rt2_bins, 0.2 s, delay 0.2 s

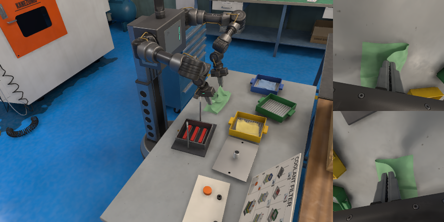R 441 -122 78, 27 18 -95, -96 1 -28, 2. L 438 93 77, 27 -17 -95, 96 3 27, 2. Base. Camera 874 -1262 1041, -43 63 -64, 86 50 -9

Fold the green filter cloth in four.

0 121 128 121 129 121 128 255 121 128 121 130 121 129 253 128 128 128
